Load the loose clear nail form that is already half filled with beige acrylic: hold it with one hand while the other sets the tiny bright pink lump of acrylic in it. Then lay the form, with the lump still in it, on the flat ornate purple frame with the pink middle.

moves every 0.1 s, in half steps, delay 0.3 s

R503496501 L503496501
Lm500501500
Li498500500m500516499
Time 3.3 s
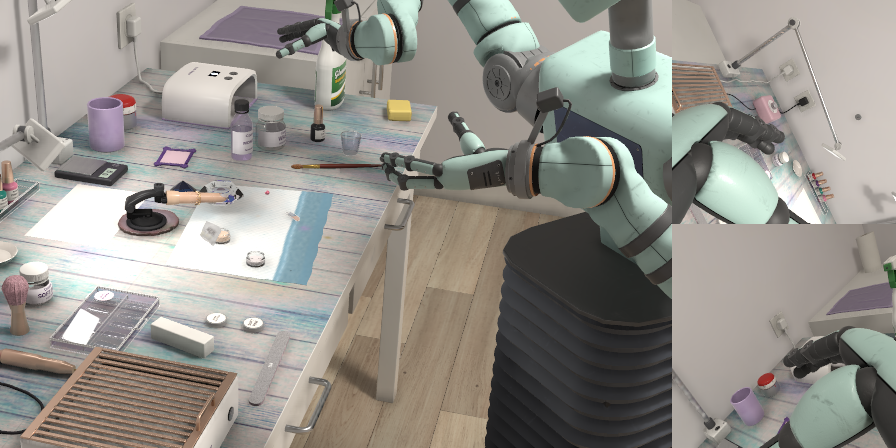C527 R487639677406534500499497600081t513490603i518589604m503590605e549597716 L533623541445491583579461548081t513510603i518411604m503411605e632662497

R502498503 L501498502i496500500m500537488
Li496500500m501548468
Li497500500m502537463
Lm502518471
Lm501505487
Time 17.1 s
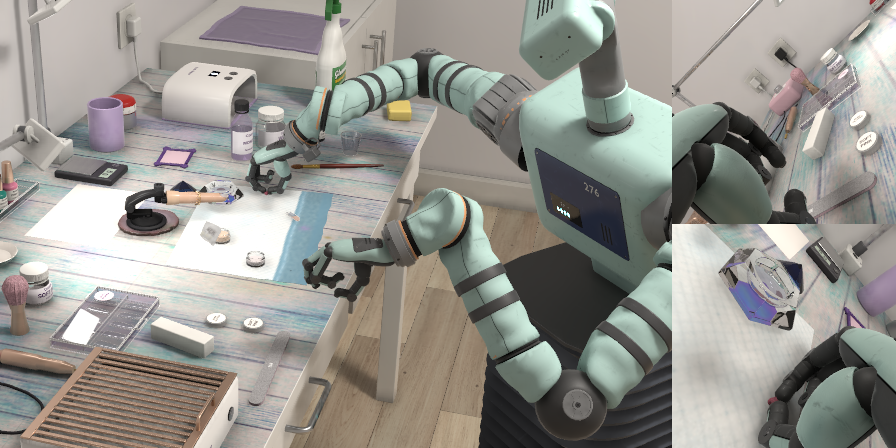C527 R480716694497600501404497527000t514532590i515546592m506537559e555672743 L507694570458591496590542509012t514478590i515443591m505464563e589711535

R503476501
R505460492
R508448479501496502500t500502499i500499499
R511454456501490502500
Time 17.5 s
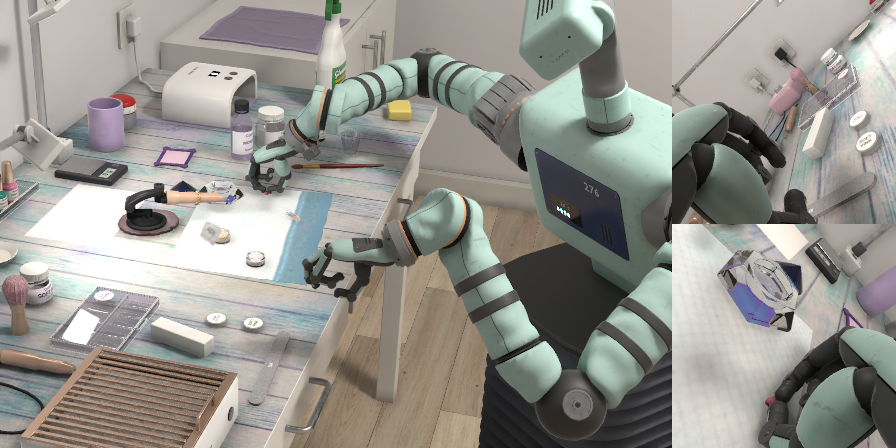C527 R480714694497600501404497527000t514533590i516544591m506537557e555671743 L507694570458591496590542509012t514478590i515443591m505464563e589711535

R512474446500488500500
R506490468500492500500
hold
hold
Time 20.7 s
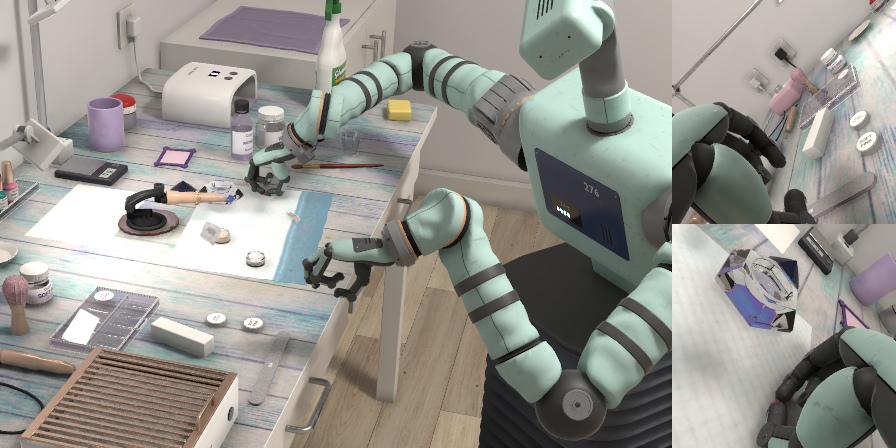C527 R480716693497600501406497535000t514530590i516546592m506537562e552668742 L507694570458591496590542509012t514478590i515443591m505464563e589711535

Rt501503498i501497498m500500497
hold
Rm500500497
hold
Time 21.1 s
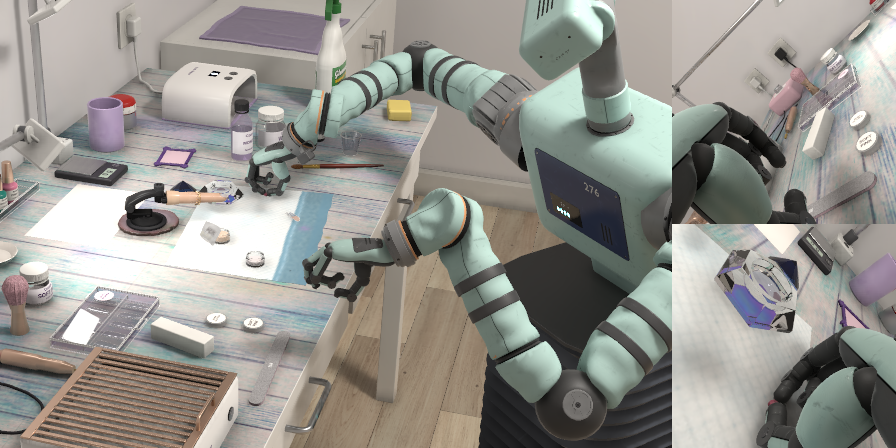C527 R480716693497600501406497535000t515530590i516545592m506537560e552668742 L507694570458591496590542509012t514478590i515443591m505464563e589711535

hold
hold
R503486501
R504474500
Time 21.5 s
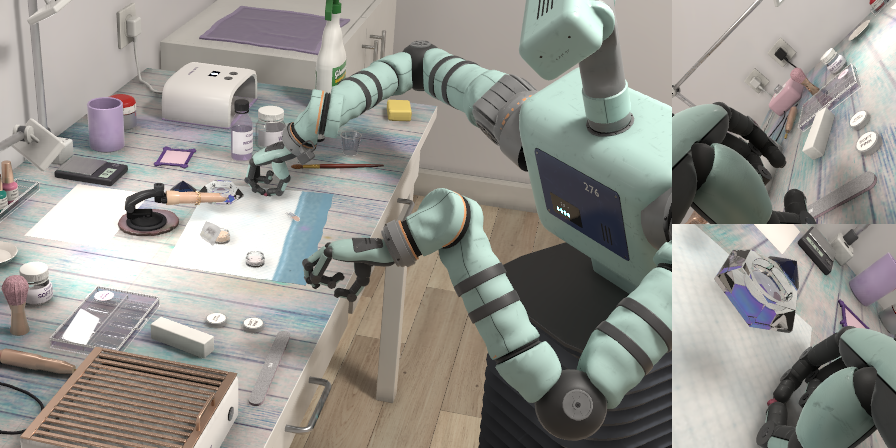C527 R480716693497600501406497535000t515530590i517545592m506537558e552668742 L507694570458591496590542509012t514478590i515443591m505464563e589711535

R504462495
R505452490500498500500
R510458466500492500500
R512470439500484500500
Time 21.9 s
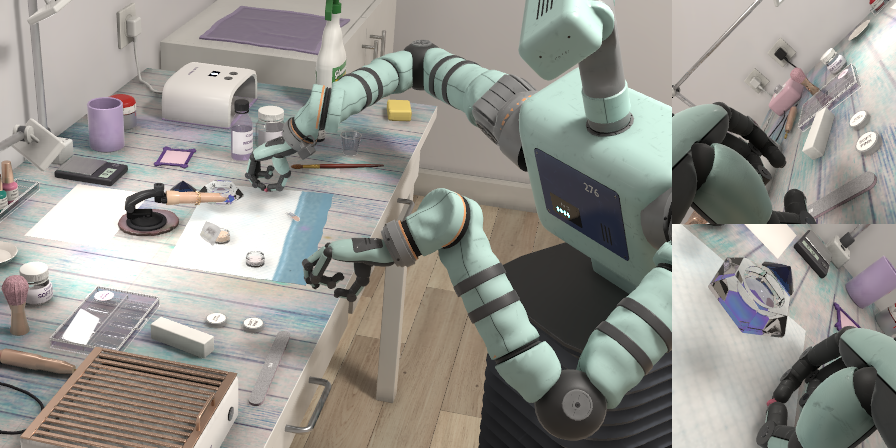C527 R480713693497600501406497535000t515530590i517545592m506537558e552667742 L507694570458591496590542509012t514478590i515443591m505464563e589711535

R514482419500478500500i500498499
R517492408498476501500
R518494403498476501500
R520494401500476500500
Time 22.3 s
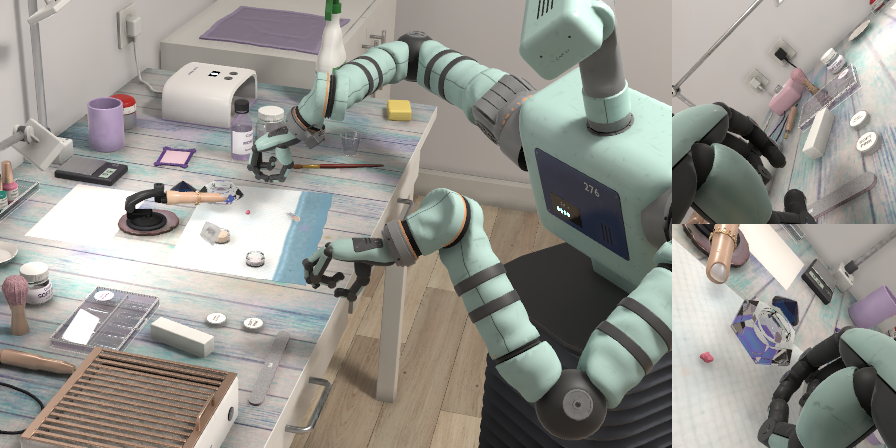C527 R482706680497600501403497525000t515532590i517543591m506537558e545660739 L507694570458591496590542509012t514478590i515443591m505464563e589711535

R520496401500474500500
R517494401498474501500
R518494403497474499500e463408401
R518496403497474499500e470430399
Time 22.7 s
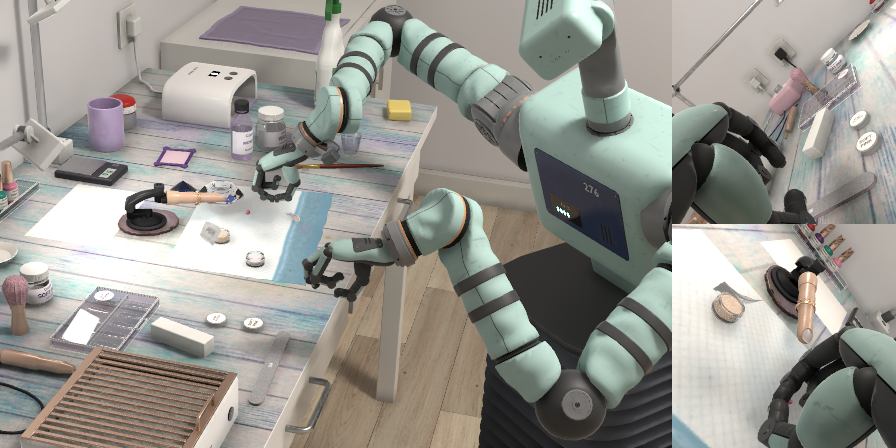C527 R485705661496600501400496508000t515532590i517542591m506537558e536648730 L507694570458591496590542509012t514478590i515443591m505464563e589711535

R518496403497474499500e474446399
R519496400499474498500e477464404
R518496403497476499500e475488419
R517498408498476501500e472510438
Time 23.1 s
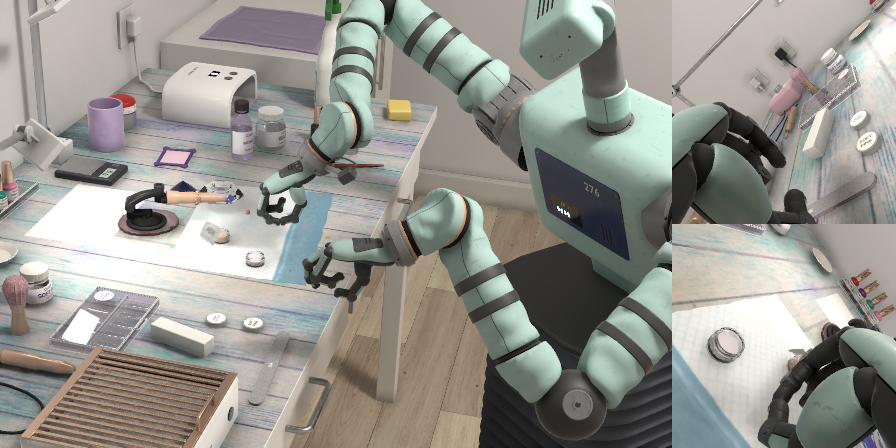C527 R489705637496600500401496487000t515532590i517542591m506537558e526625704 L507694570458591496590542509012t514478590i515443591m505464563e589711535

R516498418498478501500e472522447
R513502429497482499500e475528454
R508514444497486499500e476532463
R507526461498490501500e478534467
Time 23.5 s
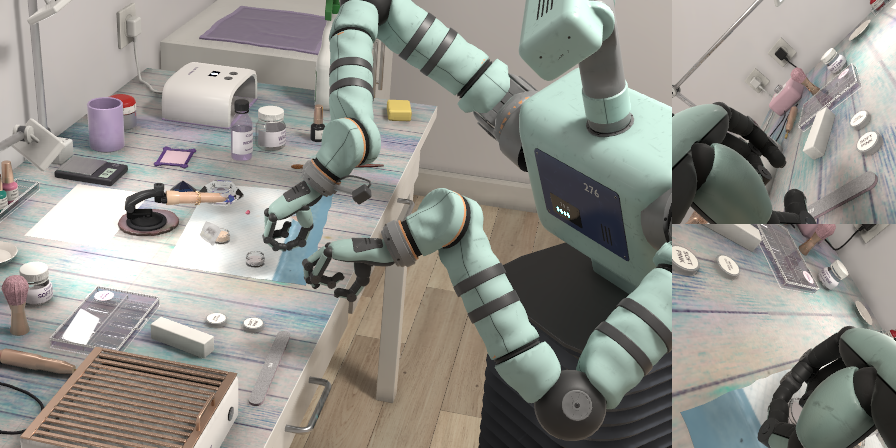C527 R492706616496600500405496469000t515532590i517542591m506537558e521624689 L507694570458591496590542509012t514478590i515443591m505464563e589711535

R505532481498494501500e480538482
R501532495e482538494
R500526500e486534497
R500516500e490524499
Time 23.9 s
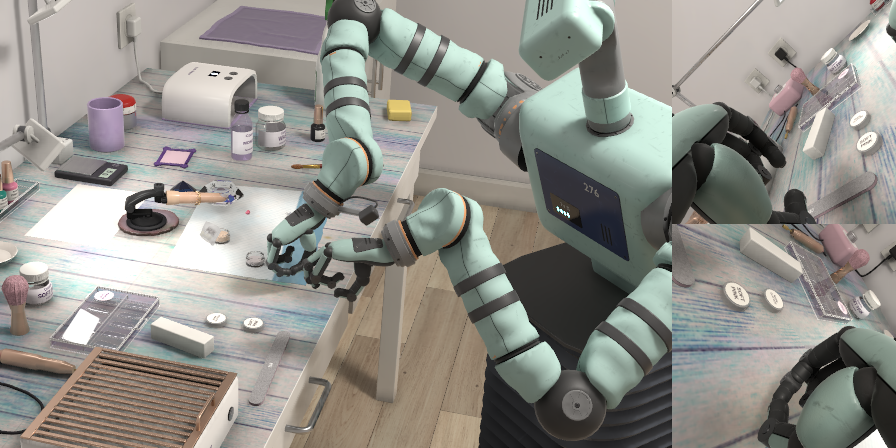C527 R493710607497600499407497462000t515532590i517542591m506537558e517629683 L507694570458591496590542509012t514478590i515443591m505464563e589711535

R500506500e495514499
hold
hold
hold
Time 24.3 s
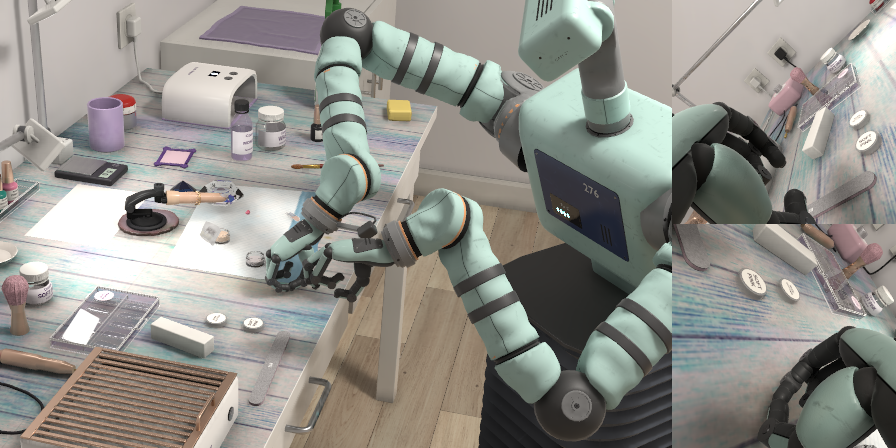C527 R493716607497600499408496462000t515532590i517542591m506537558e514636683 L507694570458591496590542509012t514478590i515443591m505464563e588711535

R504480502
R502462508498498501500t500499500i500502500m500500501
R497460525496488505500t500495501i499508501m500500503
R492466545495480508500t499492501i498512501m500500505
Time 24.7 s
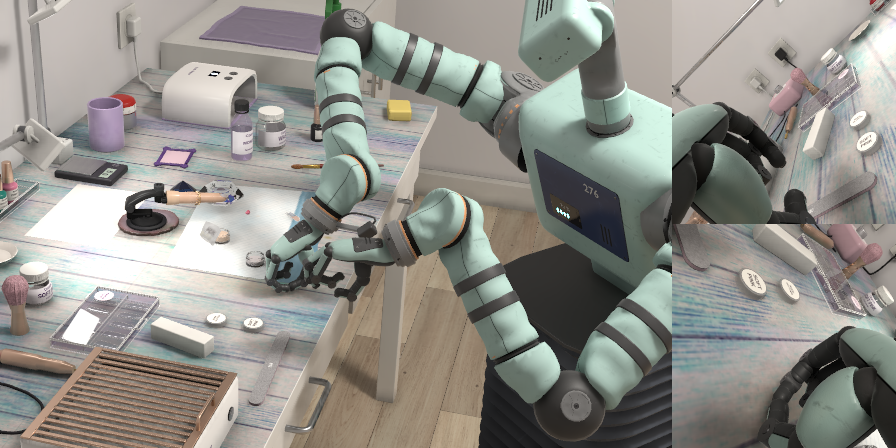C527 R493715607497600499408496462000t515532590i517542591m506537558e514636683 L507694570458591496590542509012t514478590i515443591m505464563e588711535

R487472559494474513500
R484478566492470514500
R483480569491468512500t500498500
R483480569492468514500
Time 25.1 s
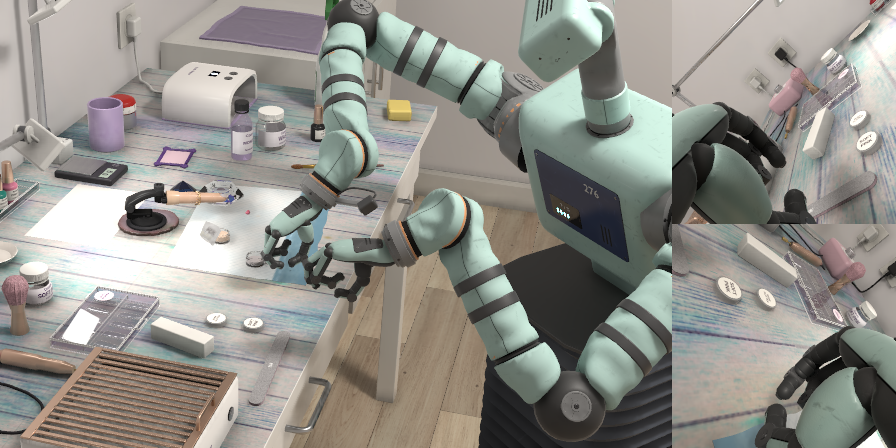C527 R490707616491599494414489450006t515526590i515552592m506536562e519635699 L507694570458591496590542509012t514478590i515443591m505464563e589711535

R482478567492470514500
R481480570493468511500
R481484572498468508500
R480486571503468505500
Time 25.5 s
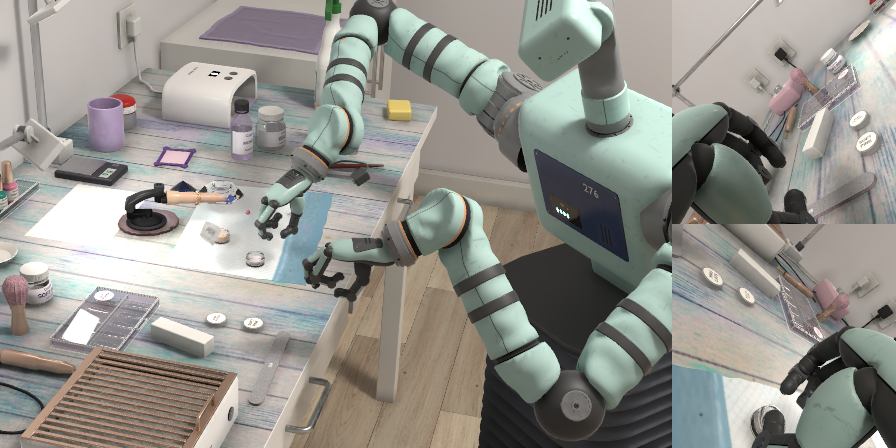C527 R486703631483597484430477432008t515524590i515554592m506537563e530640721 L507694570458591496590542509012t514478590i515443591m505464563e589711535

R479488569510468501500
R478492567515468498500
R481492565517466497500
R483492564517468497500
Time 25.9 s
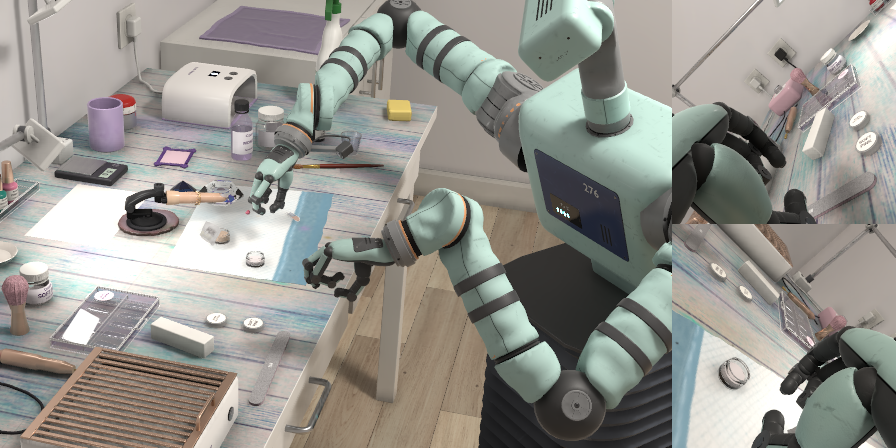C527 R481701648484597481449476417009t515524590i515554592m506537563e541645733 L507694570458591496590542509012t514478590i515443591m505464563e589711535

R484494563516468495500
R485494560516470495500
R485504553514474496500
R486518543512478497500
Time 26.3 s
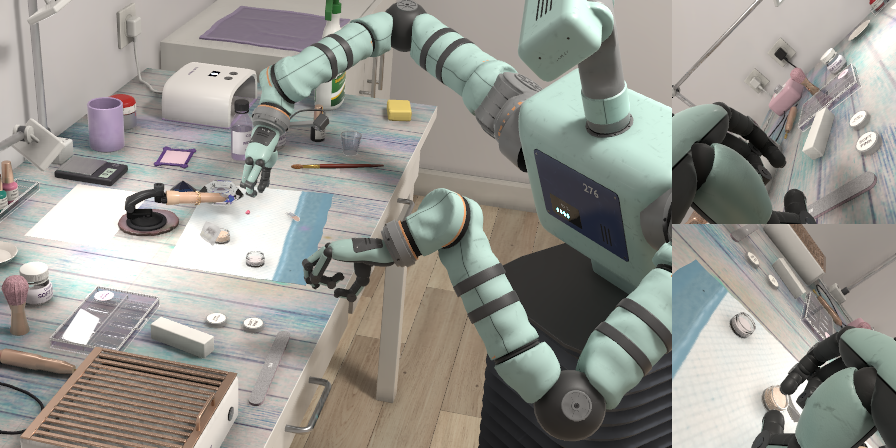C527 R476700663491599490471488405009t515524590i515554592m506537563e542647734 L507694570458591496590542509012t514478590i515443591m505464563e589711535

R492530526508488498500
R498538508504496500500
R501534502
R502522499500500500500
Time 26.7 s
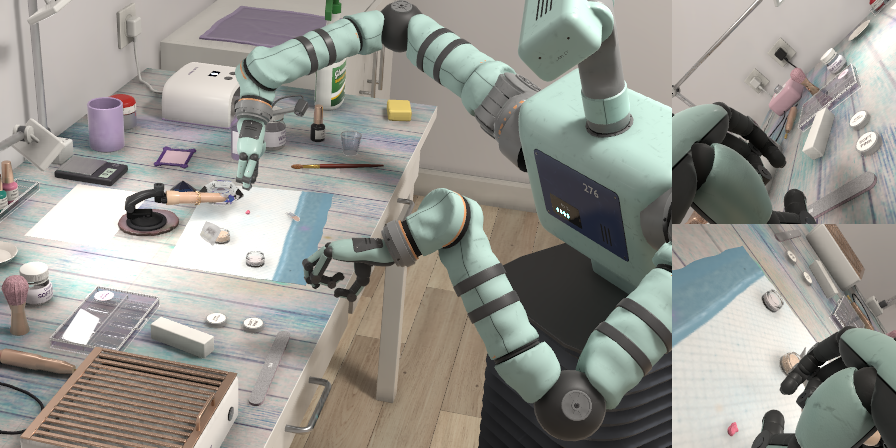C527 R473703672494600496486495401009t515524590i515554592m506537563e540646733 L507694570458591496590542509012t514478590i515443591m505464563e589711535

R502510499
hold
R504496500
hold
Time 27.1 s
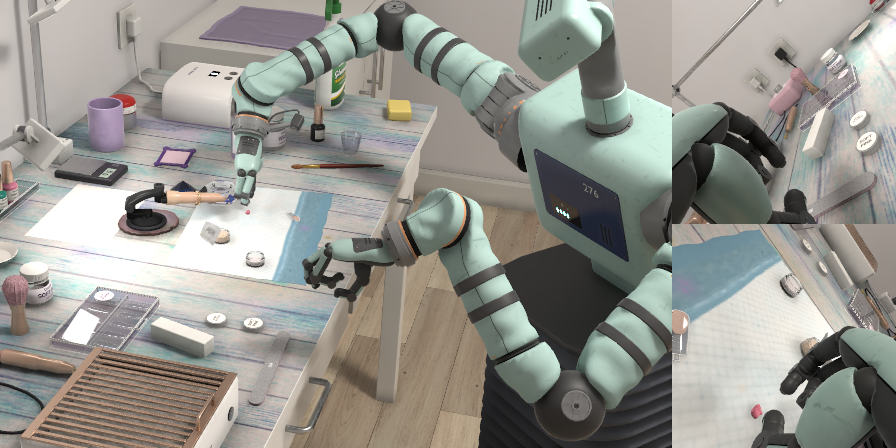C527 R473711673494600497487496401009t515524590i515554592m506537563e537645730 L507694570458591496590542509012t514478590i515443591m505464563e589711535

hold
hold
hold
hold
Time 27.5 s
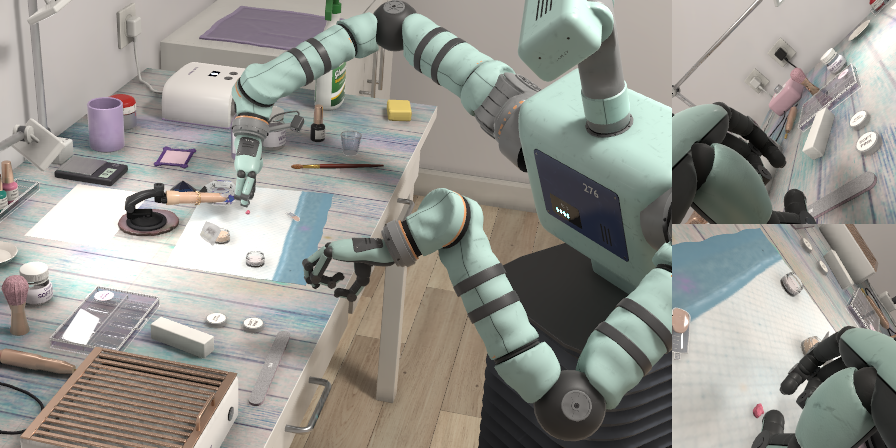C527 R473711673494600497487496401009t515524590i515554592m506537563e537645730 L507694570458591496590542509012t514478590i515443591m505464563e589711535

hold
R505504497498500501500i500499500
R505514497496500500500t500502499i500497499m500500499
R503514498496500500500t500502500i500497500m499500500
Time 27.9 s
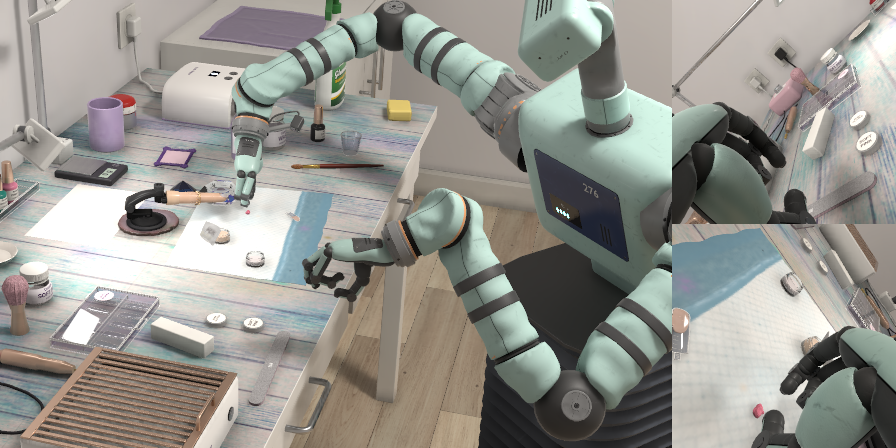C527 R473711673494600497487496401009t515524590i515554592m506537563e537645730 L507694570458591496590542509012t514478590i515443591m505464563e589711535

R502512499497500502500i500498499
R503508501497500502500t500502500i500498499m500500498
R503506501t500499500i500499500m500500501e493508500
Rt500501499i500498499m500500499
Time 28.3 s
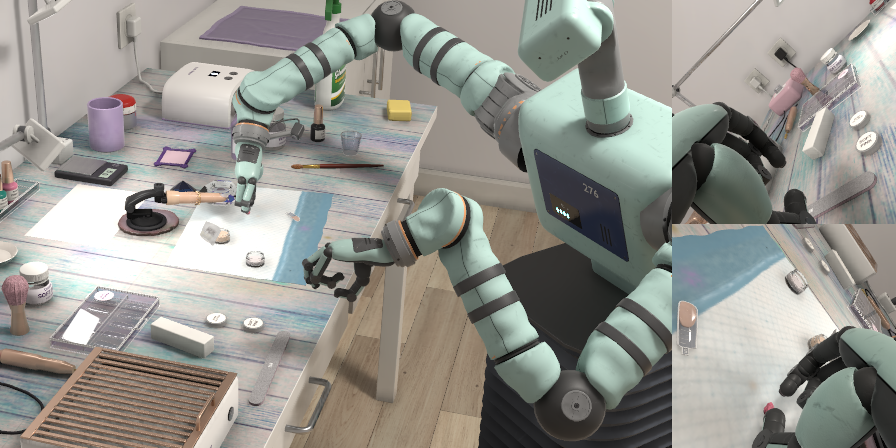C527 R473714672494600494487493401006t515526590i515552592m505537562e537645730 L507694570458591496590542509012t514478590i515443591m505464563e589711535

Ri500498500m500500498
Rt500499500i500500501m500500501
R506494499t500501500i500499500m500500499
Rt500500501i500501500m500500502
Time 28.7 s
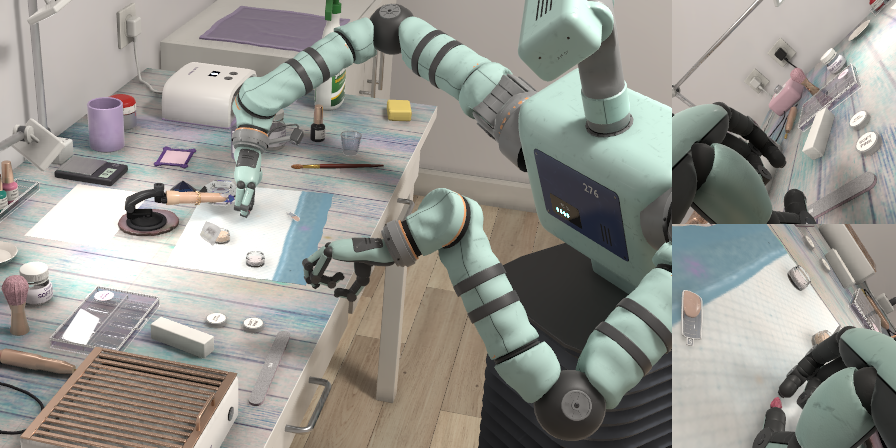C527 R473716672494600493487492401004t515527589i515550591m505536561e536647730 L507694570458591496590542509012t514478590i515443591m505464563e589711535

Rt500501501i500501500
hold
hold
R505496501
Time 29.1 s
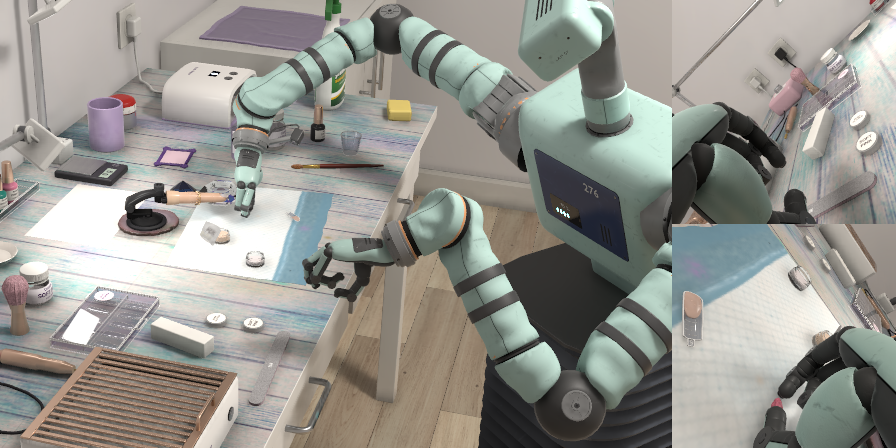C527 R473716672494600493487492401004t515527590i515550591m505536561e536647730 L507694570458591496590542509012t514478590i515443591m505464563e589711535

hold
hold
hold
R506498499e495504499
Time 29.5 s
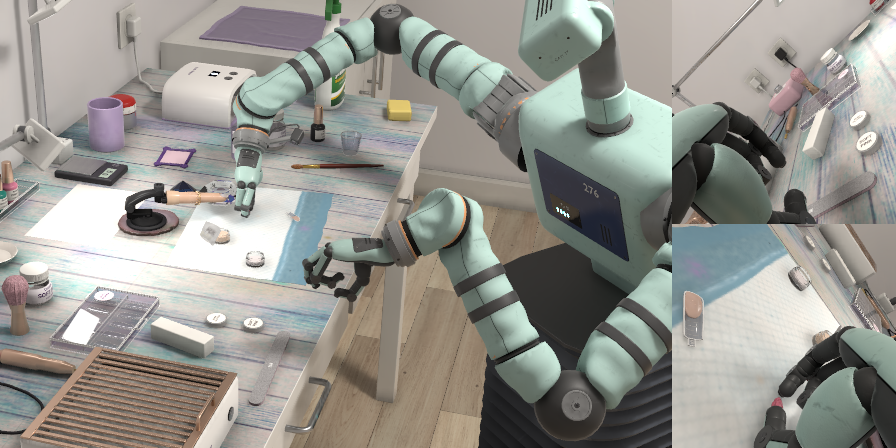C527 R473716672494600493487492401004t515528590i515551592m505536562e536647730 L507694570458591496590542509012t514478590i515443591m505464563e589711535

hold
hold
hold
hold
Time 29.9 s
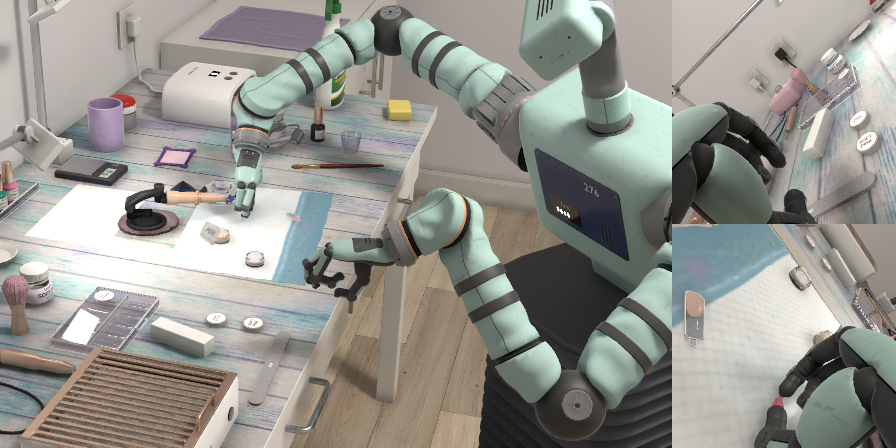C527 R473716672493600493487492401004t514528590i515551592m505536562e536648730 L507694570458591496590542509012t514478590i515443591m505464563e589711535

Rt501499501
hold
Rt501498502
hold
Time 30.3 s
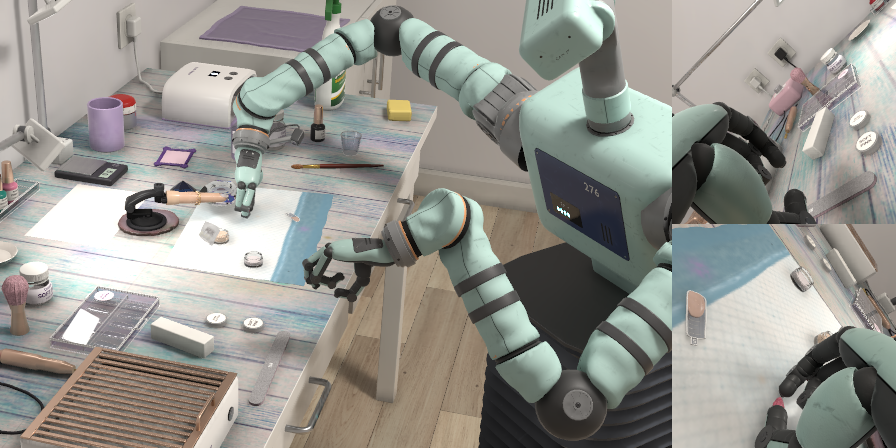C527 R473716672494600493487493401003t514528590i515551592m505536562e536648730 L507694570458591496590542509012t514478590i515443591m505464563e589711535

Rt500503501i500495500
R505498501
Rt500504500
Rt500503500i500495500
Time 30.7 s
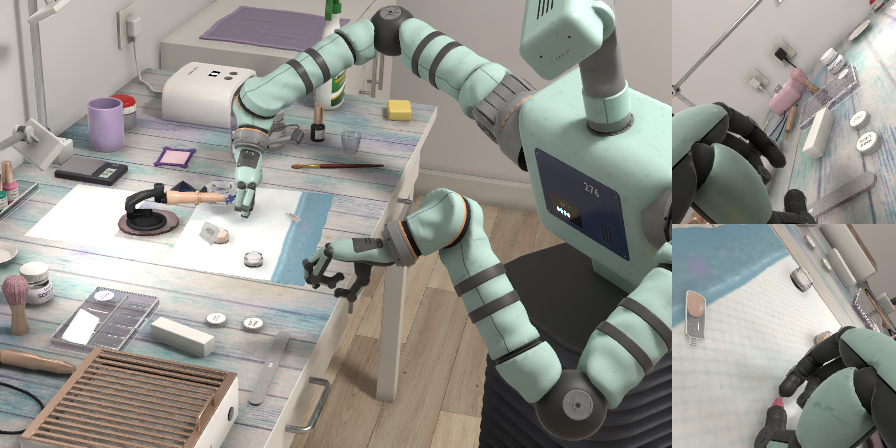C527 R473716672494600493487493401003t514528590i515551592m505536562e536648730 L507694570458591496590542509012t514478590i515443591m505464563e589711535

Rt500503500
Rt500499500i500499499
Rt500500499i500498499m500500499
Rt500500499m500500498
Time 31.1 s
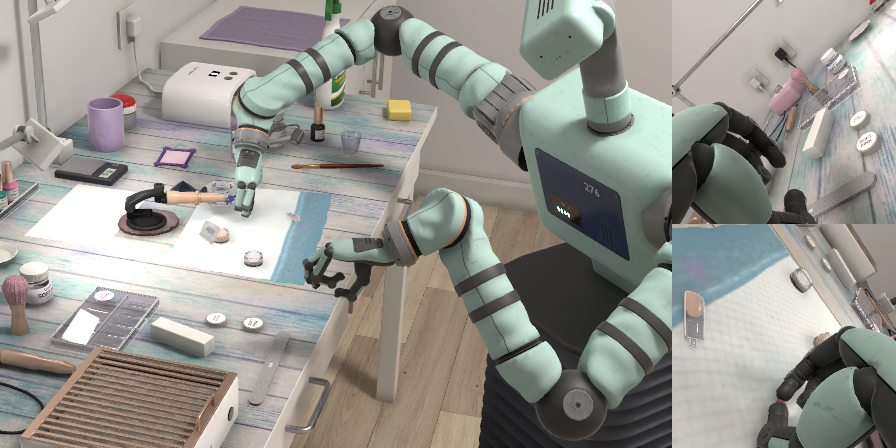C527 R473716672494600493487492401000t514531590i515547592m505536562e536648730 L507694570458591496590542509012t514478590i515443591m505464563e589711535

hold
Rm500500498
Ri500499500m500500498
hold
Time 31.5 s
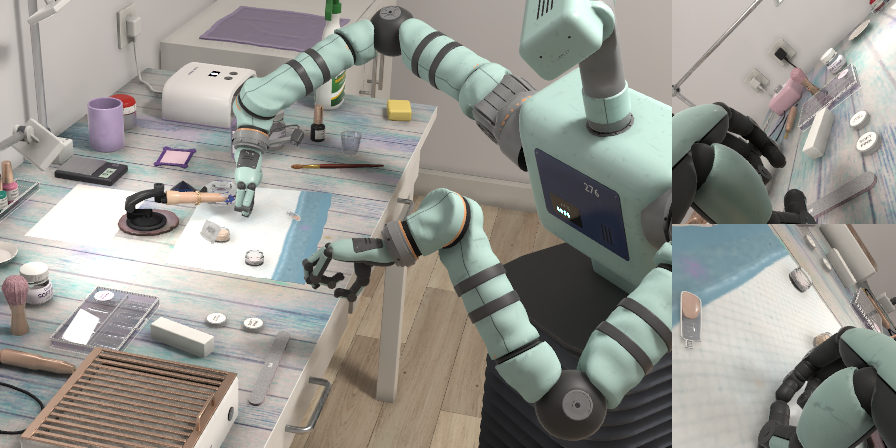C527 R473717672494600493487492401000t514532589i516545591m505536561e536648730 L507694570458591496590542509012t514478590i515443591m505464563e589711535

hold
R505494501i500500501
R505492501t500497501i499504501m500500501
R504490500t500493501i499509501m500500502e498506501
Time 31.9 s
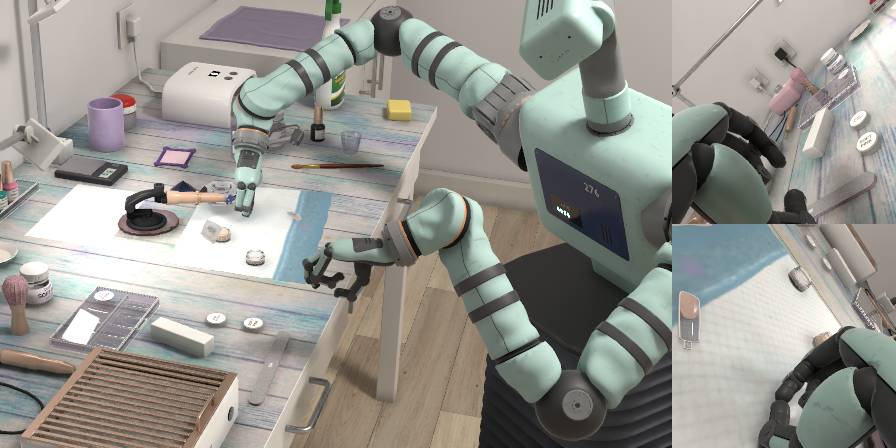C527 R473717672494600493487492401000t514532589i516544591m505536559e536648730 L507694570458591496590542509012t514478590i515443591m505464563e589711535

R506486499t500493501i499510500
R511472498i499507500m500500502
R516458500499502498500m500500502
R525450499496512498500
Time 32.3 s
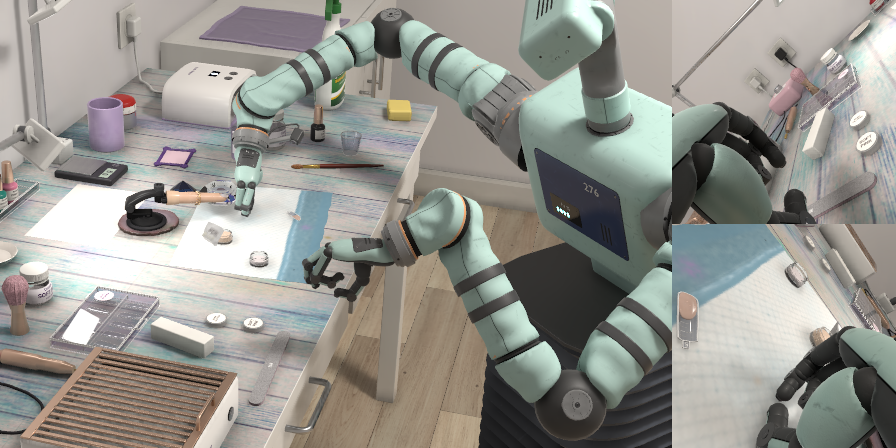C527 R473716672494600493487492401002t514528590i515549592m505536560e537649731 L507694570458591496590542509012t514478590i515443591m505464563e589711535

R535452500495522499500
R538462501495528499500
R536472502493532497500
R531478500493530497500
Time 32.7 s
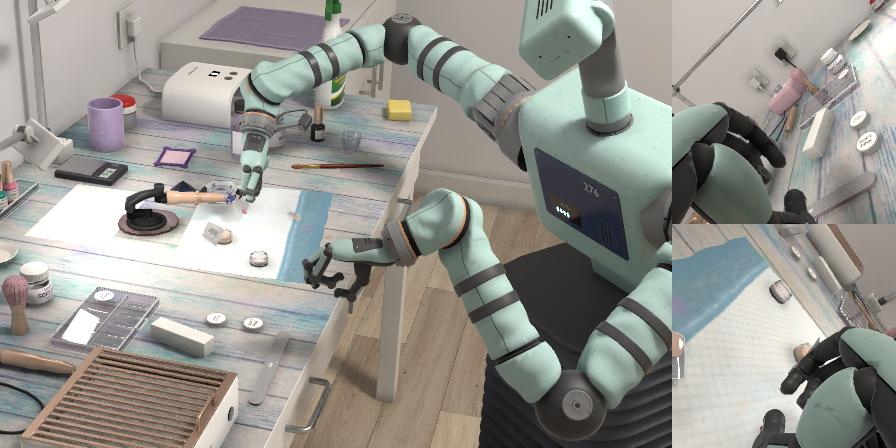C527 R476708672494599492480491402008t514525590i515554591m505536562e541653735 L507694570458591496590542509012t514478590i515443591m505464563e589711535

R528482500495524499500
R523486500496518498500
R516490500496514498500
R509494499
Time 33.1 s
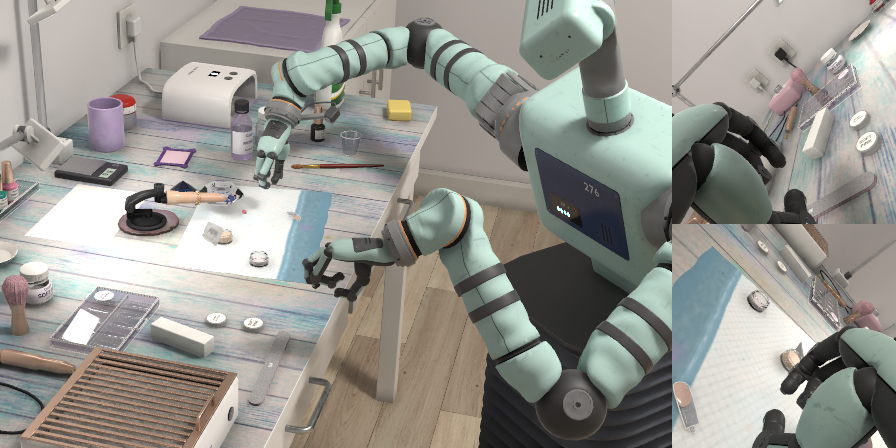C527 R483702672493599489459487410008t514525590i515554591m505536562e552657742 L507694570458591496590542509012t514478590i515443591m505464563e589711535

R504496500500502500500
hold
hold
hold
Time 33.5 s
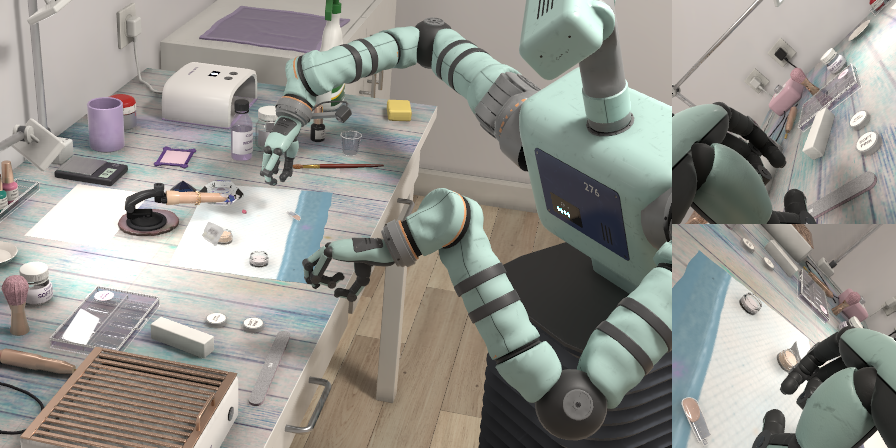C527 R486701672493599488451486414008t514525590i515554591m505536562e556657744 L507694570458591496590542509012t514478590i515443591m505464563e589711535

hold
hold
R502498499
hold
